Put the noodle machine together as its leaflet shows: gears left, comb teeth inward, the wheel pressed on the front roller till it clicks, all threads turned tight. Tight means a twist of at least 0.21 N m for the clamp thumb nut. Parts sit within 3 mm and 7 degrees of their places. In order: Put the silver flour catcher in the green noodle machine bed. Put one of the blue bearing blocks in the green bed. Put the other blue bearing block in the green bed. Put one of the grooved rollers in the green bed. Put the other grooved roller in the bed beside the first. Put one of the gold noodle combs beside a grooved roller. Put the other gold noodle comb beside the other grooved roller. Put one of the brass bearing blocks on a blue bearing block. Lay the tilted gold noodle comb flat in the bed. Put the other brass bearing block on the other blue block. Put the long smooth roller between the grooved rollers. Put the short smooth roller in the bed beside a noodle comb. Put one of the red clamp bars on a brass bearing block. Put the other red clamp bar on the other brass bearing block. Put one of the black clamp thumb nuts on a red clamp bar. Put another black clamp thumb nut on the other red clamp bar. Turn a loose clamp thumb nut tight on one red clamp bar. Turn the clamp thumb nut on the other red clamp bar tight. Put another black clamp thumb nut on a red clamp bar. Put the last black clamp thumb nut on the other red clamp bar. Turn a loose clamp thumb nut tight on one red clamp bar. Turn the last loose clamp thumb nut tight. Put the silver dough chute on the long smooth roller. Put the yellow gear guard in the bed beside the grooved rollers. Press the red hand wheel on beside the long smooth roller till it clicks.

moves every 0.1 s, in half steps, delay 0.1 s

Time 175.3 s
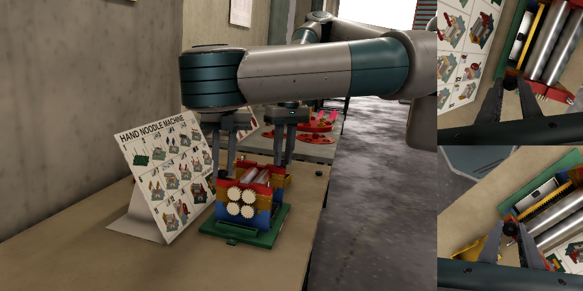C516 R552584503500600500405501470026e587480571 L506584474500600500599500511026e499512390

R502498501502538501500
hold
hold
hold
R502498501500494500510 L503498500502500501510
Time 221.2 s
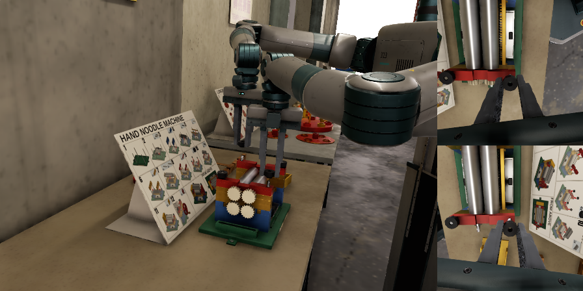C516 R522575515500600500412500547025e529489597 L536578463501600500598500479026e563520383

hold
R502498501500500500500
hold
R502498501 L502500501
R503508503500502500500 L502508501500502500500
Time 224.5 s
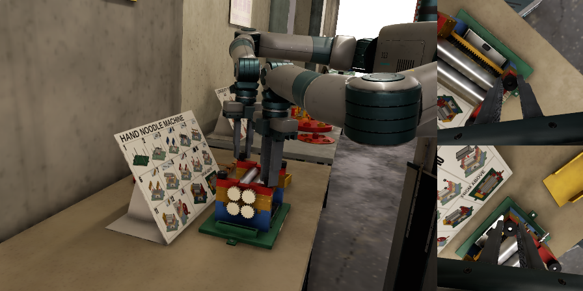C516 R522584515500600500599500514025e529495597 L536583463500600500536500407026e563520382

R499500502500636500500 L502502501500634500500
R499500502500636500500 L502502501500634500500
R499500502500636500500e500502500 L503502503500636500500
R499500502500636500500 L503502503500636500500
R499500502500636500500 L503502503500636500500e497484500
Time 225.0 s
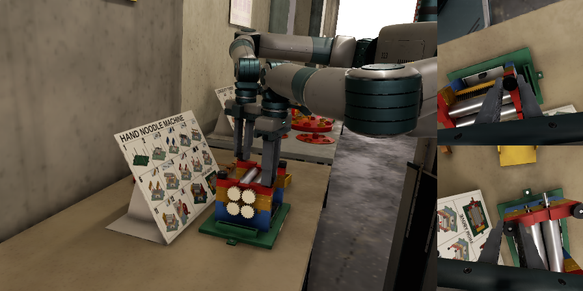C516 R522584515500600500564500423025e529496597 L536583463500600500439500420026e562516382

R499500502500636500500 L503502503500634500500
R497500503500636500500 L503502503500634500500
R497500503500636500500 L504502501500634500500
R497500503500636500500e500506500 L504502501500634500500
R497500503500638500500 L504502501500634500500
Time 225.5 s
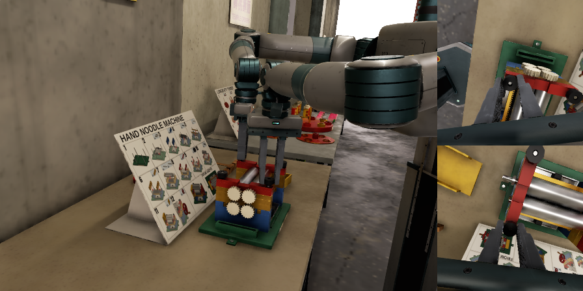C516 R522584515500600500468500405025e529496597 L536584463500600500400500510026e562513382

R497500503502638501500 L504502501500634500500e497490503
R497500503502630501500 L504502501500636500500
R497500503502590501500 L504502501500636500500
R497500503500548500500 L504502501500634500500
L503502500500634500500e497486503
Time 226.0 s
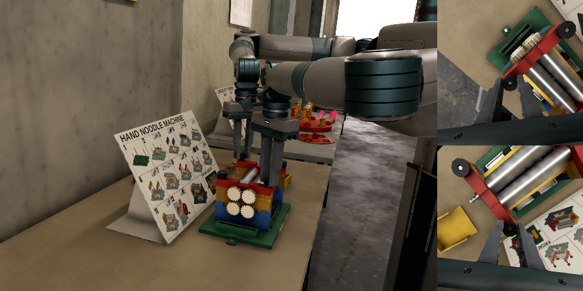C516 R522584515500600500407500464025e529497597 L536584463500600500456500590026e562511382

L503500500500634500500
L503502500500634500500
L503502500500634500500
L503502500500634500500
L503502500500628500500
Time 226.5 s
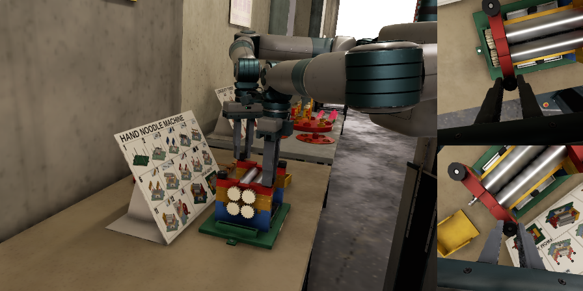C516 R522584515500600500406500467025e529497598 L536584463500600500553500585026e561508382

L503500500500590500500
L503500500500546500500
hold
hold
hold
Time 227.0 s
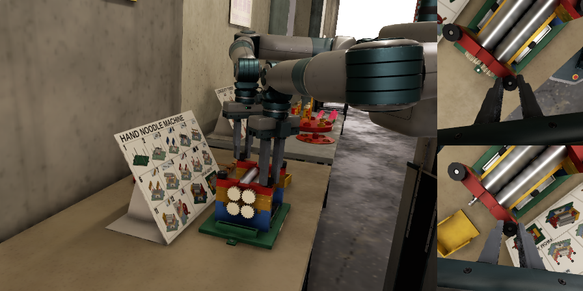C516 R522584515500600500405500467025e529497598 L536584463500600500587500549026e561507382

R502498501500500500500
hold
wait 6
R502498501500500500511 L503500500500500500510
R502500501502496501500
R499500502502484501500
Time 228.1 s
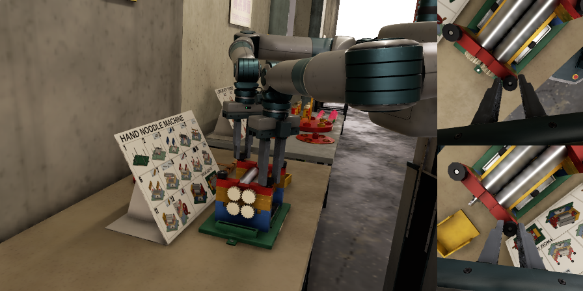C516 R522584515501600500406500467025e529497598 L536584463500600500587500549036e561507382

R499500502502446501500
R500498500500406500500
R503498500500378500500e498496496
R503498500500368500500
R502498501499364502500 L502500501500496500500
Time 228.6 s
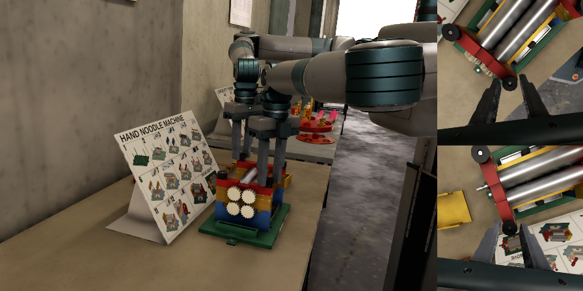C516 R522584515500600501430501428036e529497597 L536584463500600500587500549036e562507382

R502500501500364500500 L503500500500492500500
R500498500500362500500e500498500 L503500500500460500500
R501498498500364500500 L503498500500418500500
R501498498499364502500 L503498500500384500500
R503496500500364500500e500496503 L503496500500368500500
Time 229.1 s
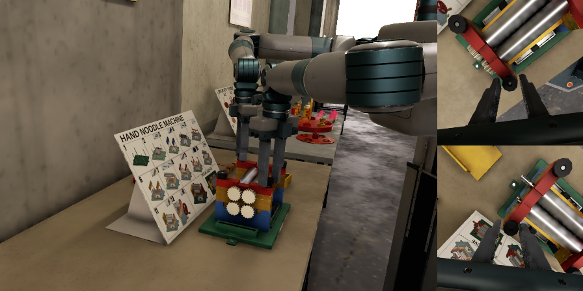C516 R522584515500600500526500403036e529497597 L536584463500600500575500567036e562508382

R503498500500362500500 L503498503500364500500
R503498500500362500500 L503498503500362500500
R503498500500364500500e498498499 L502500501500364500500e499510502
R503498500500364500500 L502500501500364500500
R503498500500364500500 L502498501500364500500
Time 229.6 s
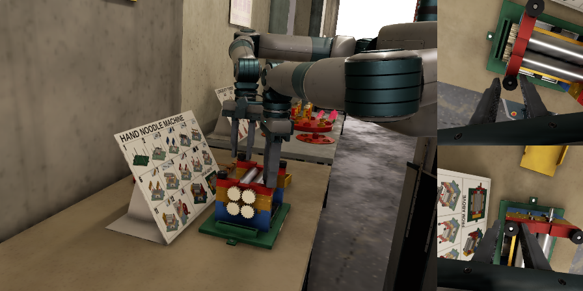C516 R522584515500600500596500473036e529496597 L537584463500600500483500598036e562511382

R503498500500364500500e500496500 L503498503500362500500
R503498500500364500500 L502498501500362500500
R502496501500364500500 L503498500500364500500e500512503
R504498501500362500500 L502498501500364500500
R502498501500364500500 L502498501500364500500
